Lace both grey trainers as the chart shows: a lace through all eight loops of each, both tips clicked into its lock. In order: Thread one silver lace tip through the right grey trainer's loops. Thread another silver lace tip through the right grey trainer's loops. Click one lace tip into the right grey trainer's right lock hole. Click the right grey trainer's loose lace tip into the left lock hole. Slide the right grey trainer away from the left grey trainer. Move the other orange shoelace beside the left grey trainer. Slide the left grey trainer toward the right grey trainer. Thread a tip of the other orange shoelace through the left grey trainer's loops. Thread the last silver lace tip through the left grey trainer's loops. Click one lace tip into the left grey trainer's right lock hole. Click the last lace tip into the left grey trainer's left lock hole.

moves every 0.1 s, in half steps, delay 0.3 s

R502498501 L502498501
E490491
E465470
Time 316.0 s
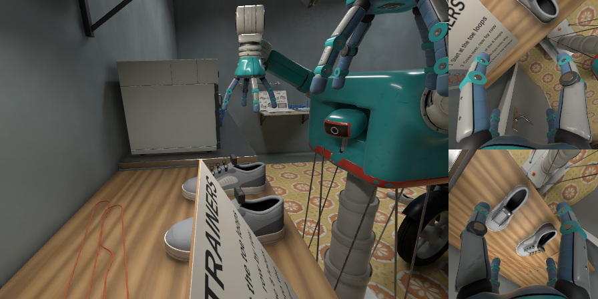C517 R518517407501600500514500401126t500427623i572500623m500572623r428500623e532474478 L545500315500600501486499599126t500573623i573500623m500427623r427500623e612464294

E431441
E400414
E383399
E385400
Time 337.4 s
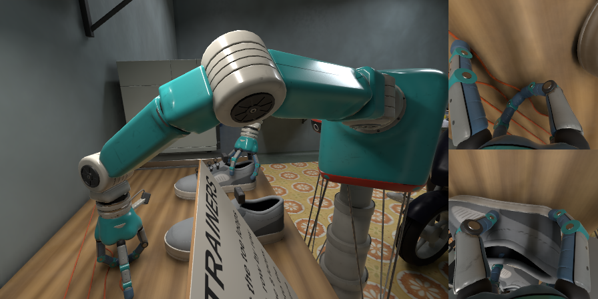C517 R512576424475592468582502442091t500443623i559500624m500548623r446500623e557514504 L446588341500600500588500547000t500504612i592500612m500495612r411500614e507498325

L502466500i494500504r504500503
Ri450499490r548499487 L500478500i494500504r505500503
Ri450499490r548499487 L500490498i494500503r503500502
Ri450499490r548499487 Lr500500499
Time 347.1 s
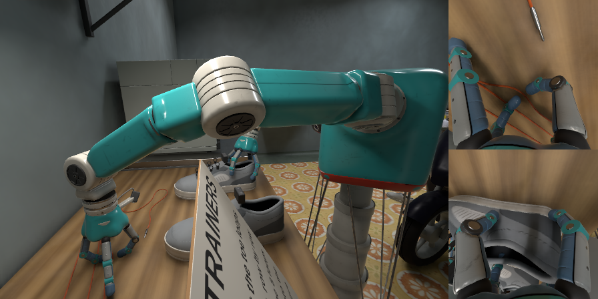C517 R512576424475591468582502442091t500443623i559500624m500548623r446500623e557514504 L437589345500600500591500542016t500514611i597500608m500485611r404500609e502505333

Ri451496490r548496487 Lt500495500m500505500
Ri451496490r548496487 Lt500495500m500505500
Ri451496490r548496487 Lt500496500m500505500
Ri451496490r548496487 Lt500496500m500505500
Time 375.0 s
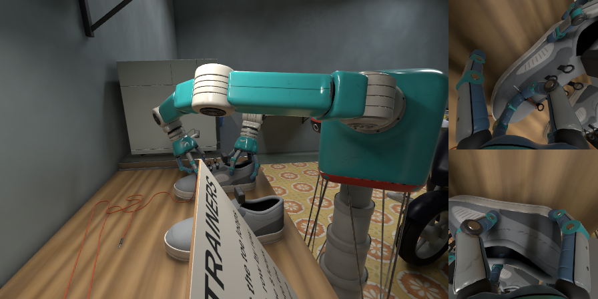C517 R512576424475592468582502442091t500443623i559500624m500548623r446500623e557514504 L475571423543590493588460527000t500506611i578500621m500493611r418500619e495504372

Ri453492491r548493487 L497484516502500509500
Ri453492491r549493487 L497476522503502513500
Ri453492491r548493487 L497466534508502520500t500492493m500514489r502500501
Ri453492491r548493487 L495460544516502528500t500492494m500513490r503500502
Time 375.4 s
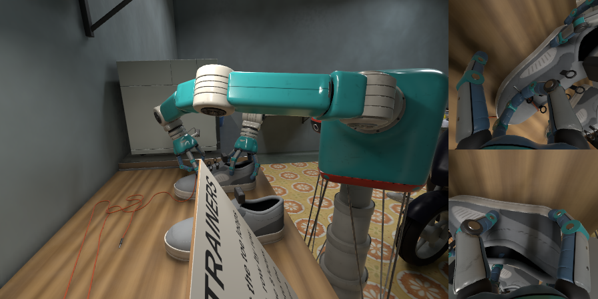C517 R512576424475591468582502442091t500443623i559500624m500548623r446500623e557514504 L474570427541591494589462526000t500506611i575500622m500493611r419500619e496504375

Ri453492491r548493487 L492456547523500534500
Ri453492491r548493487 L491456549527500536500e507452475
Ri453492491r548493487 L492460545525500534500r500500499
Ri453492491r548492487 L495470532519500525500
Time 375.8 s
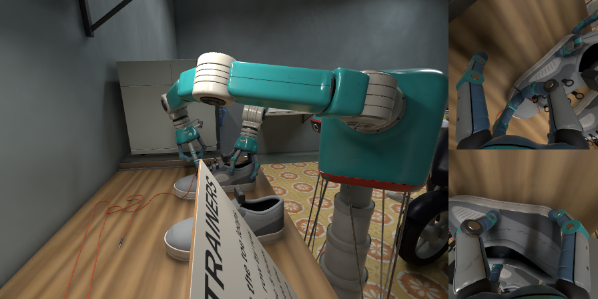C517 R512576424475591468582502442091t500443623i559500624m500548623r446500623e557514504 L473564434526597501594475523000t500506611i575500622m500493611r420500620e496498374

Ri453492491r549493487 L499482516512500513500r500500499
Ri453492491r548492487 L499492506r503500501
Ri453492491r548492487 L502496502502500500500
Ri453492491r548492487 L502498500
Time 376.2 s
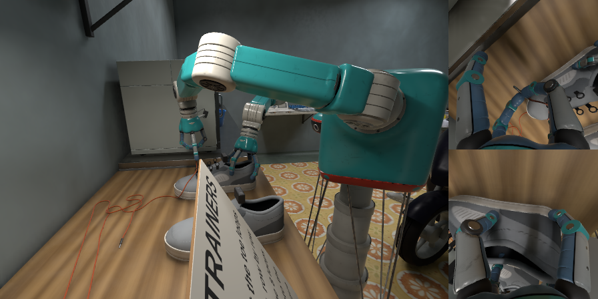C517 R512576424475591468582502442091t500443623i559500624m500548623r446500623e557514504 L471557443505598517598492520000t500506611i575500622m500493611r421500620e498490370

Ri453492491r548492487
Ri453492491r548492487 L502492500502498502500
Ri453492491r548492487 L501478506507498508500
Ri453492491r548492487 L499456514513496515500
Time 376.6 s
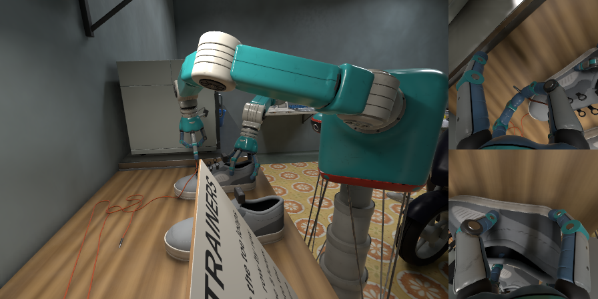C517 R512576424475591468582502442091t500443623i559500624m500548623r446500623e557514504 L471557444504598519598492520000t500506611i575500622m500493611r424500621e498490369

Ri453492491r548492487 L497430524523492525500
Ri453492491r548492487 L497410532530488533500
Ri453492491r548492487 L496400538533486536500
Ri453492491r548492487 L496400538531488535500e522448482
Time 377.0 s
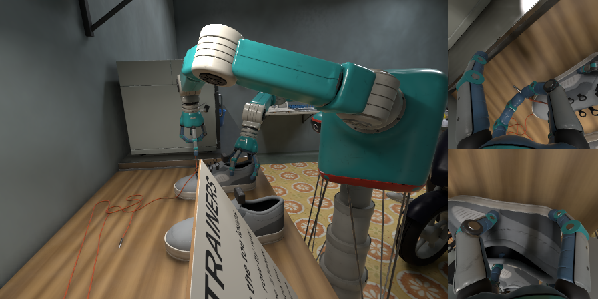C517 R512576424475591468582502442091t500443623i559500624m500548623r446500623e557514504 L470551446495597525597499523000t500506611i575500622m500493611r424500621e498487367

Ri453492491r548492487 L496398538531488535500e525448489
Ri453492491r548492487 L494396536526490530500e523456497
Ri453492491m500460488r548492487 L494392536522492521500e519462506
Ri453492491r549492486 L495394532515492516500
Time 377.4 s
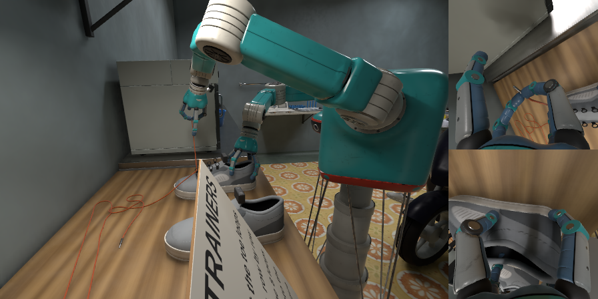C517 R512576424475591468582502442091t500443623i559500624m500548623r446500623e557514504 L468527456465581547592519535000t500506611i575500622m500493611r424500621e504474361

Ri453492491r548492487 L495394532514494511500
Rt500537494i453492491r548492487 L496396530510494508500
Rt500538494i453492491r548492487 L494392529510494508500
Ri453492491r548492487 L496394528510494508500
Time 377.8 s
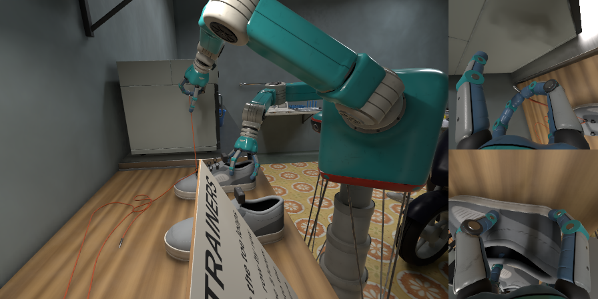C517 R512576424475591468582502442091t500443623i559500624m500548623r446500623e557514504 L467507462453570554587525543000t500506611i575500622m500493611r424500621e507468363

Ri453492491r548492487 L496400526510492508500
Ri453492491r548492487 L494426517512480501500
Ri453492491r548492487 L492472500513460486500e522476531
Ri453492491r549492487 L490526481514438472500
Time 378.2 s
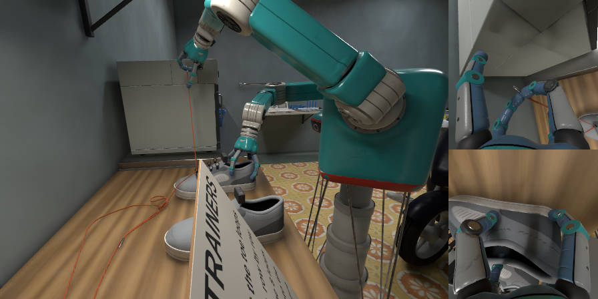C517 R512576424475591468582502442091t500443623i559500624m500548623r446500623e557514504 L465485469447563557584526548000t500506611i575500622m500493611r424500621e510462368

Ri453492491r548492487 L489574465515420458500
Ri453492491r549492487 L485602454515408450500
Ri453492491r549492487 L484610450515404448500t500491492m500516487
Rt500537494i453492491r548492487 L486610450515404448500t500493493m500513489r501500501
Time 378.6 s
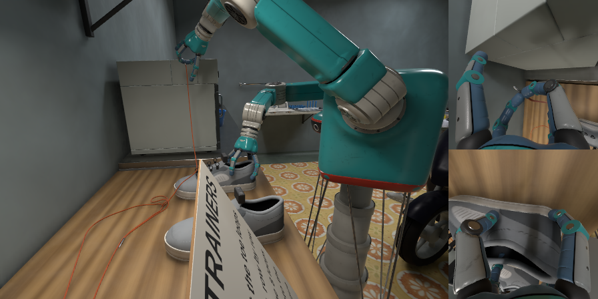C517 R512576424475591468582502442091t500443623i559500624m500548623r446500623e557514504 L463484467439566543564510576000t500506611i575500622m500493611r424500621e514458375

Rt500538494i453492491r548492487 L484612450516404446500t500492493m500514488
Ri453492491r549492487 L482612449516402446500m500513490e473556531
Ri453492491r548492487 L482612449516402446500m500514488e471564522
Ri453492491r548492487 L483610447515406450500t500492494m500513490e467570511
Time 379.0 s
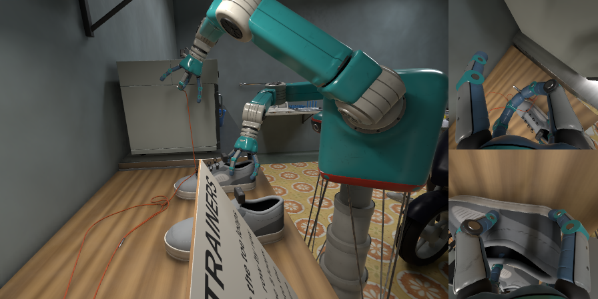C517 R512576424475591468582502442091t500443623i559500624m500548623r446500623e557514504 L460508456451586510498487599000t500506611i575500622m500493611r424500622e512463382

Ri453492491r549492487 L481608447514410456500t500491492m500515487
Ri453492491r548492487 L477600446513416468500t500489490m500518484
Ri453492491r548492487 L471594445508422481500t500487489m500520482
Ri453492491r548492487 L467588442504428493500t500486487m500522479
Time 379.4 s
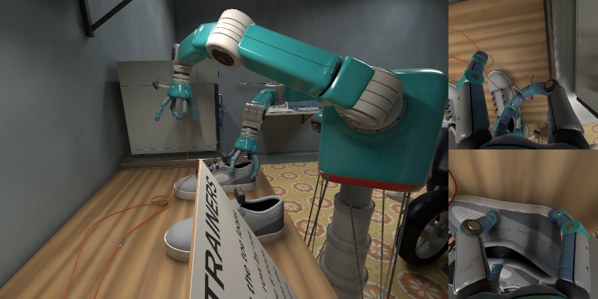C517 R512576424475591468582502442091t500443623i559500624m500548623r446500623e557514504 L456533445486599498430492571000t500506611i575500622m500493611r425500622e505477387

Ri453491491r548492487 L467586444502432498500t500489490i499500501m500518484r501500500
Ri453491491r548492487 L471580445502442500500t500491492m500515487
Ri453491491r548492487 L475578446500456502500t500493494m500513490
Ri453491491r548492487 L479568453500472502500
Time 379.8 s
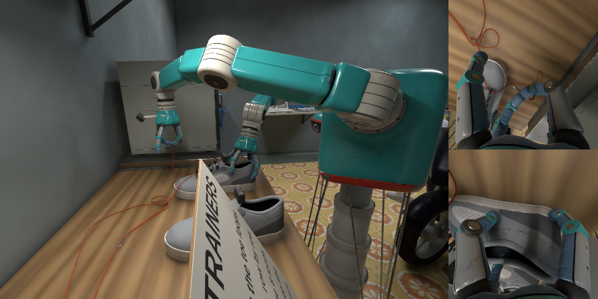C517 R512576424475591468582502442091t500443623i559500624m500548623r446500623e557514504 L449556432500600500401500515000t500506611i575500622m500493611r425500622e499492381

Ri453491491r549492486 L489548465r499500500
Ri453491491r548492487 L496526479
Rt500537494i453491491r548492486 L500508492500500500500
Rt500538494i453491491r548492487 L500500498
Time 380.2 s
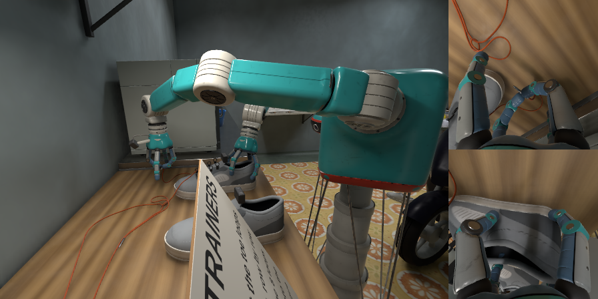C517 R512576424475591468582502442091t500443623i559500624m500548623r446500623e557514504 L444570423500600500400500492000t500506611i574500622m500493611r426500622e497498377

Ri453491491r548492487
Ri453491491r548492487
Ri453491491r548492487 L502504498
Ri453491491r548492487 L502518498
Ri453491491r548492486 L502536500
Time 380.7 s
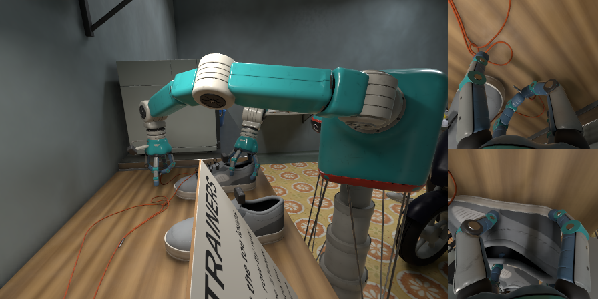C517 R512576424475591468582502442091t500443623i559500624m500548623r446500623e557514504 L444573421500600500400500492000t500506611i574500622m500493611r425500622e496499375

Ri453491491r548492486 L500552500
Ri453491491r548492487 L500552498
Ri453491491r548492487 L502538498
Ri453491491r548492486 L502520500t500496497m500508495
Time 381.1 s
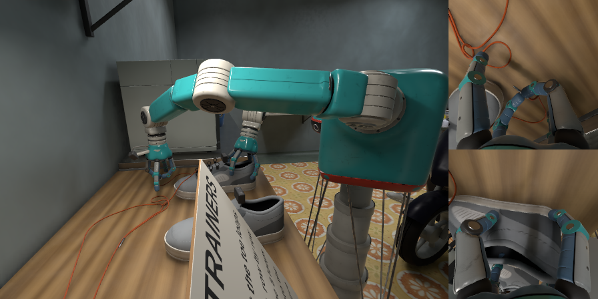C517 R512576424475591468582502442091t500443623i559500624m500548623r446500623e557514504 L444580421500600500400500492000t500506611i574500622m500493611r425500622e496504376

Ri453491491r548492486 L502506500t500499500m500501500
Ri453491491r548492486 Lt500501500m500499500
Ri453491491r548492487 Lt500503499m500497499
Ri453491491r548492486 Lt500504499m500496499
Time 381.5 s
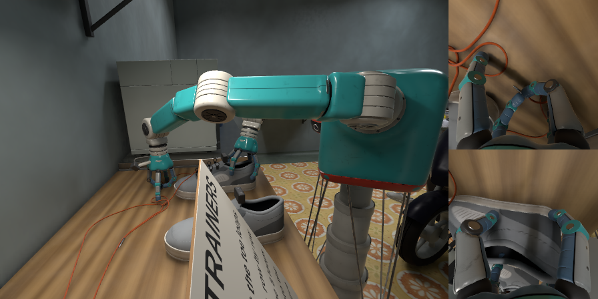C517 R512576424475591468582502442091t500443623i559500624m500548623r446500623e557514504 L444586421500600500400500492000t500506612i574500622m500493612r425500622e496508377

Ri453491491r548492486 Lt500506500i505500498m500494500r496500498
Ri453491491r548492486 Lt500505500i512500494r486500492
Ri453491491r548492486 Li516500490r485500491
Ri453491491r548492486 Li514500491r487500492
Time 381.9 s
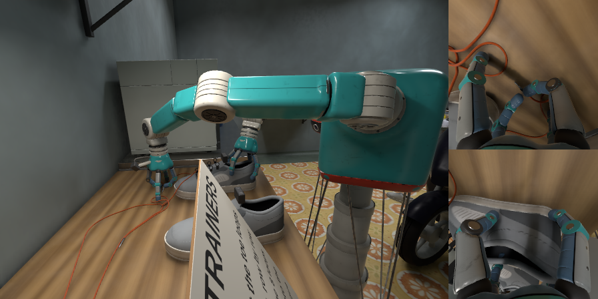C517 R512576424475591468582502442091t500443623i559500624m500548623r446500623e557514504 L444586421500600500400500492008t500511611i575500622m500489611r424500622e496508377

Ri453491491r548492487 Lr490500493
Ri453491491r548492487 L502500502i507500495
Ri453491491r548492487 L500506510
Ri453491491r548492487 L501510513r498500498
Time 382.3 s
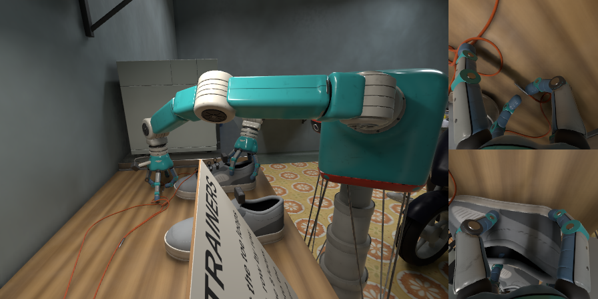C517 R512576424475591468582502442091t500443623i559500624m500548623r446500623e557514504 L444586421500600500400500492014t500514611i591500613m500486611r409500613e496508377

Ri453491491r548492487 L500510508i502500498
Ri454491491r548492487 Lr497500497
Ri454491491r548492487 L500500498
Ri454491491r548492486 Li503500497
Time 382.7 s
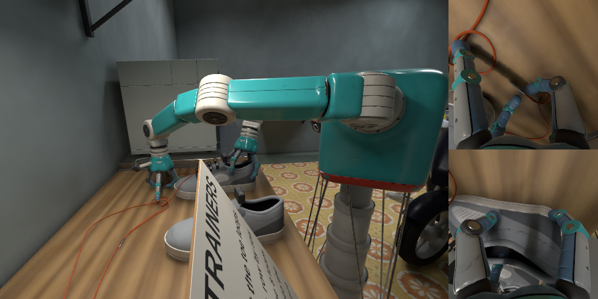C517 R512576424475591468582502442091t500443623i559500624m500548623r446500623e557514504 L444588423500600500400500492014t500514611i594500610m500486611r406500611e496510380

Ri454491491r548492486
Ri454491491r548492486
Ri454491491r548492486
Ri454491491r548492486
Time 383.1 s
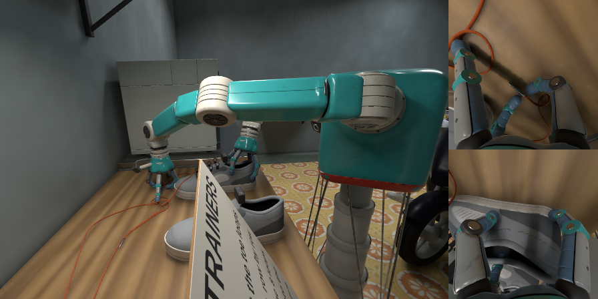C517 R512576424475591468582502442091t500443623i559500623m500548623r446500623e557514504 L444589423500600500400500492014t500514611i594500610m500486611r406500610e496510380

Ri454491491r548492486
Ri454491491r548492486
Ri454491491r548492486
Ri454491491r548492486
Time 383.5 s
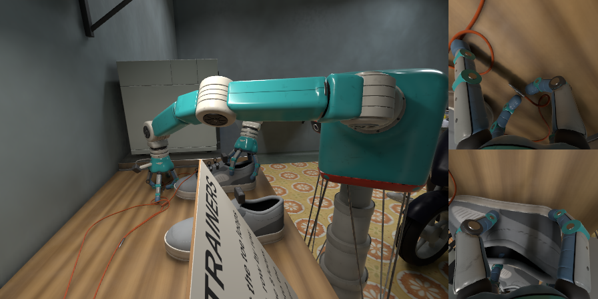C517 R512576424475591468582502442091t500443623i559500623m500548623r446500623e557514504 L444589423500600500400500492014t500514611i594500610m500486611r406500610e496510380

Ri454491491r548492486 L502496500t500498501i502500498m500503500r498500498
Ri454491491r548492486 Lt500496501m500505500
Rt500537494i454491491r548492486 Lt500495500m500505500
Ri454491491r548492486 Lt500495500m500505500
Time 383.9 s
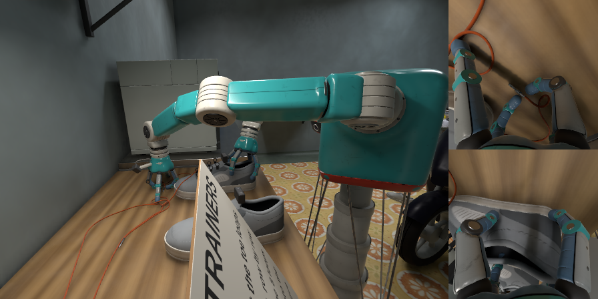C517 R512576424475591468582502442091t500443623i559500623m500548623r446500623e557514504 L444589423500600500400500492013t500513611i594500610m500487611r406500611e496510380

Rt500538494i454491491r548492486 Lt500495500m500505500
Ri454491491m499461489r548492487 Lt500495500m500506500
Ri454491491r548492486 Lt500498498m500504497
Ri454491491r548492486 Lt500497496i501500499m500506494r499500499
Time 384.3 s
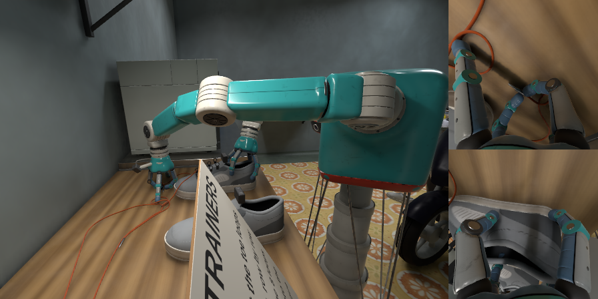C517 R512576424475591468582502442091t500443623i559500623m500548623r446500623e557514504 L444588423500600500400500492003t500508611i594500611m500492612r406500611e496510380

Ri454491491r548492486 L500498498t500495496m500508494
Ri454491491r548492486 L500494498t500494497i499500500r500500499
Ri454491491r548492486 L502488498m500509495
Ri454491491r548491486 L502484498t500493496m500510493r500500499
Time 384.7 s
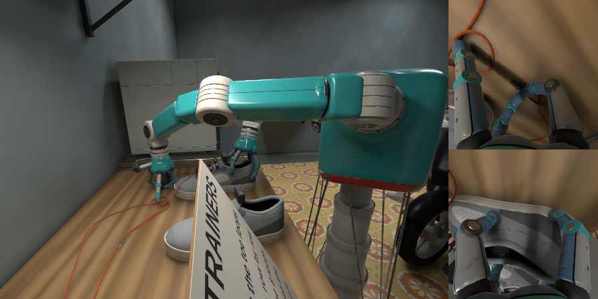C517 R512576424475591468582502442091t500443623i559500623m500548623r446500623e557514504 L444588423500600500400500492000t500507611i593500611m500493611r407500612e496510380

Ri454491491r548491486 L500480500t500493495i501500499m500511492r499500499
Ri454491491r548491486 L500476500t500492494m500512491
Ri454491492m499461489r548491487 L502470500t500492493m500513490r498500498
Ri454491491r548491486 L502466498
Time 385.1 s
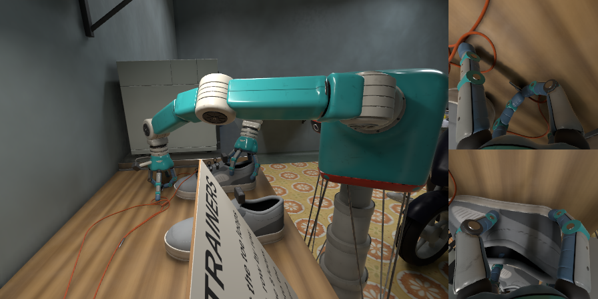C517 R512576424475591468582502442091t500443623i559500623m500548623r446500623e557514504 L444586423500600500400500492000t500506612i589500614m500493612r411500614e496509379

Ri454491491r548491486 L502464498t500491492i502500498m500515488r498500498
Ri454491491m499461489r548491487 L500474500
Ri454491492m499461489r548491487 L502488500t500490492i502500499m500516487r497500498
Ri454491491m499461489r548491487 Lt500489491m500517486r497500498
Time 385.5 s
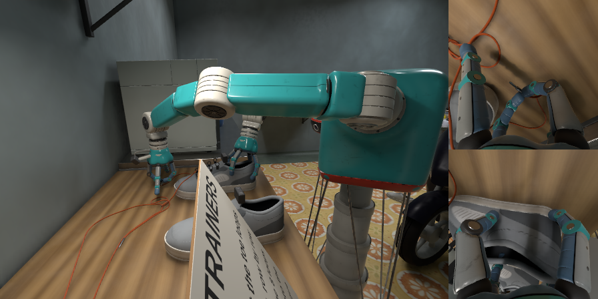C517 R512576424475591468582502442091t500443623i559500623m500548623r446500623e557514504 L444581423500600500400500492000t500506612i589500615m500493612r412500615e496506378

Ri454491491r548491486
Ri454491491r548491486 L500496498t500488490i501500500m500518484r499500499
Ri454491491r548491486 L502486498500498500500
Ri454491491m499461489r548491487 L504472501t500488489i499500501m500520482r501500500
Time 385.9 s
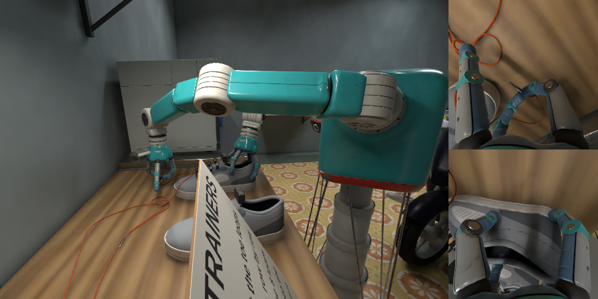C517 R512576424475591468582502442091t500443623i559500623m500548623r446500623e557514504 L444578423500600500400500492000t500506612i590500614m500493613r410500614e496504378

Rt500537495i454491492m499461489r548491487 L508448502500494500500t500487488m500520481r503500502
Rt500538494i454491491r548491486 L512424503500492500500i499500500m500521481r504500503e506448493
Ri454491491m499461489r548491487 L525420505503492495500t500486487m500522479r506500504
Ri454491492m499461489r548491487 L541428509507490487500i499500500r504500502
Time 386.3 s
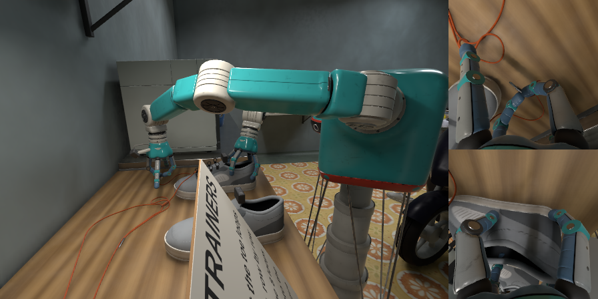C517 R512576424475591468582502442091t500443623i559500623m500548623r446500623e557514504 L445573424500600500401500490000t500506612i589500615m500493612r412500615e496500377

Ri454491491m499461489r548491487 L561448513511490476500t500485486i495500503m500523478r502500501
Ri454491492m499461489r548491487 L578470519513490466500i494500503m500523477r502500501
Ri454491491m499461489r548491487 L583494512518490465500t500484485i494500503m500524476r504500502
Ri454491491m499461489r548491487 L582508499523488468500t500484484i495500503m500524475
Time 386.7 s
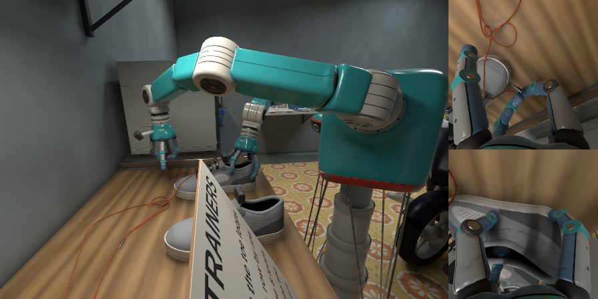C517 R512576424475591468582502442091t500443623i559500623m500548623r446500623e557514504 L451559425506600503402507484000t500506612i587500616m500493612r417500618e498492374

Ri454491491m499461489r548491487 L573516485526484475500m500525474r503500502
Ri454491491m499461489r548491486 L561522474525484481500
Ri454491491m499461489r548491486 L544520475519486488500t500483483i497500501m500526472r502500501
Ri454491491m499461489r548491487 L529514482514490493500
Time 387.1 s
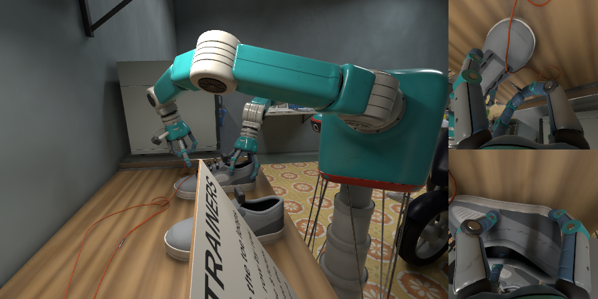C517 R512576424475591468582502442091t500443623i559500623m500548623r446500623e557514504 L469559427529594519408532479000t500506612i580500619m500493612r420500620e497491365

Rt500537494i453491491m499461489r548491486 L514504493t500482482i498500501m500527471
Rt500538494i454491491m499461489r548491486 L505500497502498498500i499500501r502500501
Ri453491491m499461489r548491486
Ri454491491m499461489r548491487
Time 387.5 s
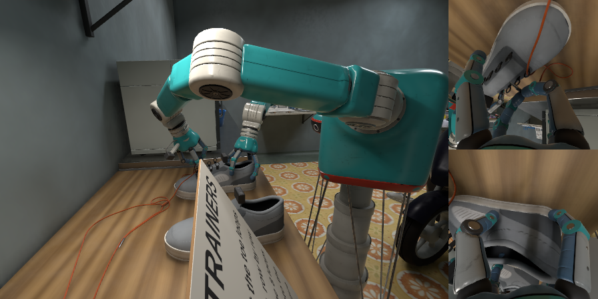C517 R512576424475591468582502442091t500443623i559500623m500548623r446500623e557514504 L477563423534588533413542476000t500506612i577500621m500493612r422500621e498493350

Rt500537494i453491491m499461489r548491486
Ri454491491m499461489r548491486 L502498498
Rt500538494i454491491m499461489r548491486 L505500497
Ri454491491m499461489r548491486 L508504493502500500500
Ri453491491m499461489r548491486 L510510490504498501500
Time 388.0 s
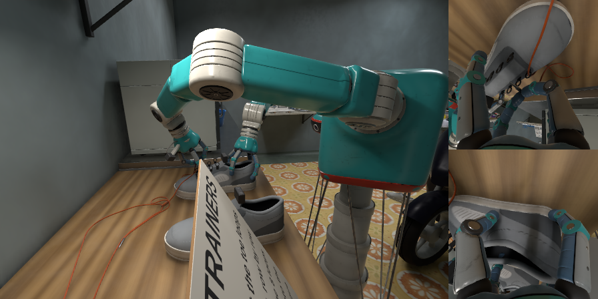C517 R512576424475591468582502442091t500443623i559500623m500548623r446500623e557514504 L477563423534588534413543475000t500506612i576500622m500493613r424500622e499493349

Ri454491491m499461489r548491486 L513512486504498501500
Ri453490491m499461489r548491486 L513510486502498500500
Ri453490491m499461489r548491486 L510506492502498500500
Ri453490491m499461489r548491486
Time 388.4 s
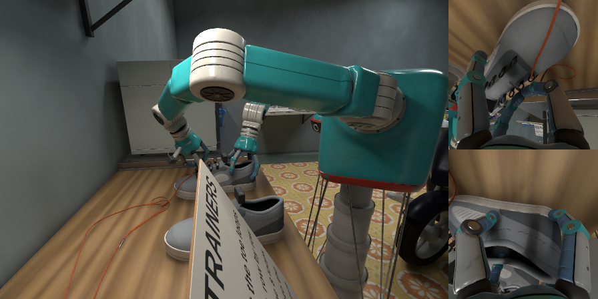C517 R512576424475591468582502442091t500443623i559500623m500548623r446500623e557514504 L479565421533587536413543475000t500506612i576500622m500493613r424500622e499494346

Ri454490491m499461489r548491486 L502498498
Ri453490491m499461489r548491486
Ri453490491m499461489r548491486
Ri453490491m499461489r548491486
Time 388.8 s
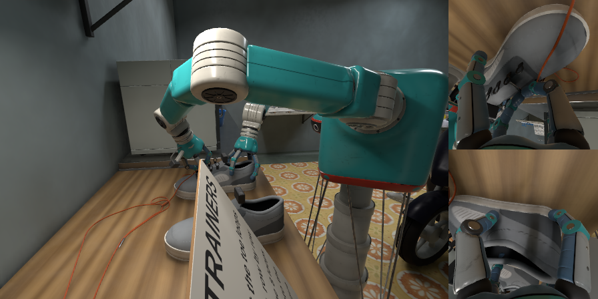C517 R512576424475591468582502442091t500443623i559500623m500548623r446500623e557514504 L480566420533587537413543475000t500506612i576500622m500493613r424500622e500494344

Ri453490491m499461489r548491486 L504498493
Ri453490491m499461489r548491486 L505498487
Ri453490491m499461489r548491486 L507500485500502500500
Ri453490491m499461489r548491486 L509502486498504500500
Ri453490491m499461489r548491486 L509504486
Ri453490491m499461489r548491486 L509504488498500500500
Ri453490491m499461489r548491486 L506500491498500500500
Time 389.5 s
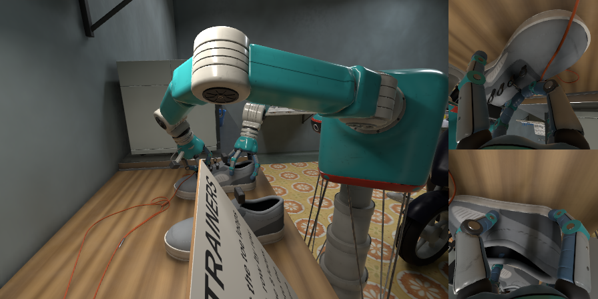C517 R512576424475591468582502442091t500443623i559500623m500548623r446500623e557514504 L481566418533587537413543475000t500506612i576500622m500493613r424500622e500494342

Ri453490491m499461489r548491486 L501496494496502499500
Ri453490491m499462489r548491486 L501496494488508497500
Ri453490491m499462489r548491486 L503496497480514496500e491488541
Ri453490491m499462489r548491487 L503498497477516495500
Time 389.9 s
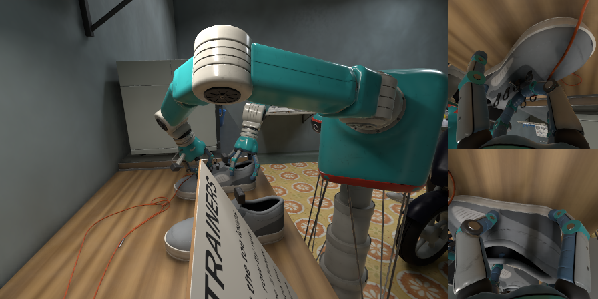C517 R512577424475592468582503443091t500443623i559500623m500548623r446500623e557514504 L482567416533588535413543476000t500506612i576500622m500494612r424500622e501494341

Ri453490491m499462489r548491487 L505500497478516495500
Rt500539493i453490491m499462489r548491486 L503500497486510497500
Ri453490491m499462489r549491486
Rt500538494i453490491m499462489r549491486
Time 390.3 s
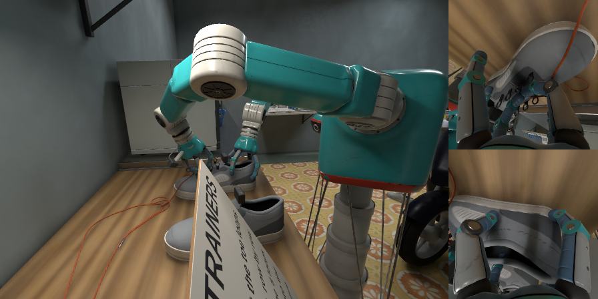C517 R512576424475591468582502443091t500443623i559500623m500548623r446500623e557514504 L482567415539590519412543478000t500506612i576500622m500494612r424500622e499492350

Ri453490491m499461489r549491486
Ri453490491m499462489r548491486
Ri453490491m499462489r548491486
Ri453490491m499462489r548491486 Li499500500
Ri453490491m499462489r548491486 L502498500t500487487i505500498m500520480r495500497
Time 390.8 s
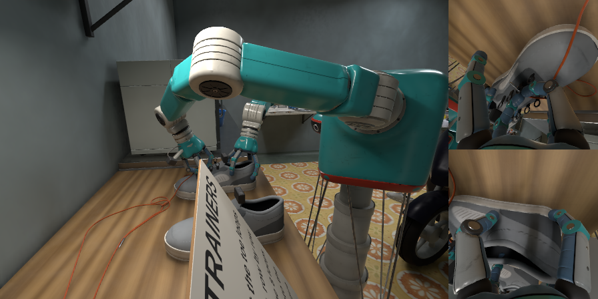C517 R512576424475591468582502443091t500443623i559500623m500548623r446500623e557514504 L482568414540590514412542479000t500506612i576500622m500494612r424500622e498492351

Ri453490491m499462489r548491486 L502498502498502500500t500498495i512500493m500506492r488500493
Ri453490491m499462489r548491486 Lt500506499i516500490m500495498r481500488
Ri453490491m499462489r548491486 L502498502t500507499i514500490m500493499
Ri453490491m499462489r548491487 L499498506t500507501i510500492m500492501r491500493
Ri453490491m499462489r548491486 L498500510t500503500m500496501
Ri453490491m499462489r548491486 L497500512r498500498
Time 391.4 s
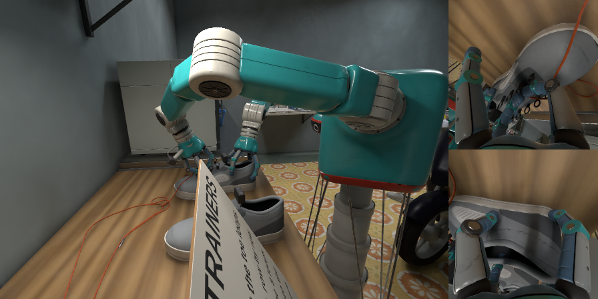C517 R512576424475591468582502443091t500443623i559500623m500548623r446500623e557514504 L482568415541590513412543480001t500508611i586500616m500493610r413500616e498492352

Ri453490491m499462489r548491486 L500500510t500499500r498500498
Ri453490491m499462489r548491486 L501500506
Ri453490491m499462489r548491486 Lr497500497
Ri453490491m499462489r548491486
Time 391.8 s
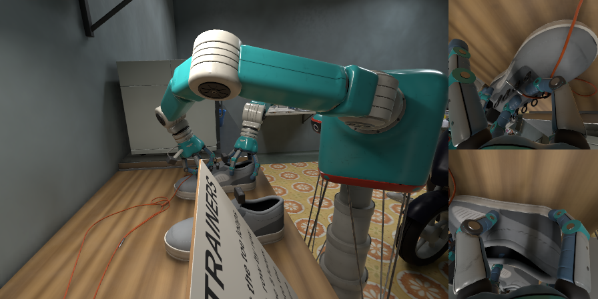C517 R512576424475591468582502443091t500443623i559500623m500548623r446500623e557514505 L482568417541590513412542480014t500514611i596500609m500487611r406500610e498493355

Ri453490491m499462489r548491486
Ri453490491m499462489r548491486 Lr498500498
Ri453490491m499462489r548491486
Ri453490491m499462489r548491486 Lt500496500m500504500
Ri453490491m499462489r548491486 Lt500495500m500505500
Ri453490491m499462489r548491486 Lt500495500m500505500
Ri453490491m499462489r548491486 Lt500495500m500505500
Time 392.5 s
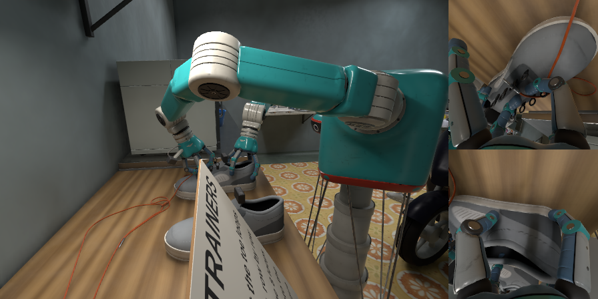C517 R512576424475591468582502443091t500443623i559500623m500548623r446500623e557514505 L482568417541590513412542480011t500512611i596500609m500487611r406500611e498493355

Ri453490491m499462489r548491486 Lt500495500m500505500
Ri453490491m499462489r548491486 Lt500495500m500505500
Ri453490491m499462489r548491486 Lt500494499m500507500
Ri453490491m499462489r548491486 Lt500493499m500508501
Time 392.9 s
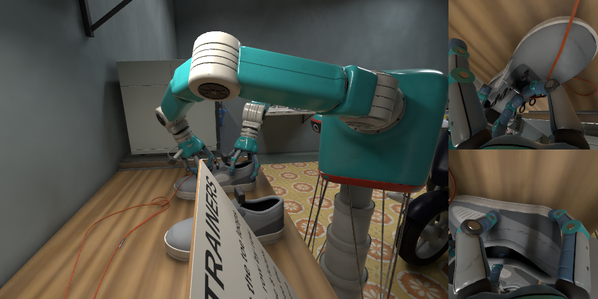C517 R512576424475591468582502443091t500443623i559500623m500548623r446500623e557514505 L482568417541590513412542480001t500507612i596500609m500492612r406500611e498493355

Ri453490491m499462489r548491486 Lt500497497m500504497
Ri453490491m499462489r548491486 Lt500489491i498500502m500515488r499500499
Ri453490491m499462489r548491486 Lt500483483i497500503m500524476r501500501
Ri453490491m499462489r548491486 Lt500480479i495500504m500528470r504500503
